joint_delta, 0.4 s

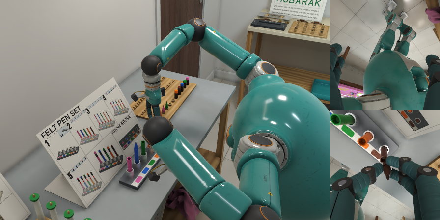R joints 139 50 -94 100 -64 81 -50, 466 -37 145, -3 -1 -100, 56 -83 -1, 4, tips 0 -11 144, 12 10 145, -12 10 146. L joints 122 120 -73 131 -39 104 -8, 248 320 210, -34 -24 -91, 60 -80 -1, 126, tips 0 75 145, 12 -74 147, -12 -74 147. Torso joints 373. Base. Camera 152 947 888, 22 -80 -56, -96 -27 0

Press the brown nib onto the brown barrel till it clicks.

R496491494516481485523496t500515493i500489495m500485493 L500500500500500500500500 B500500500
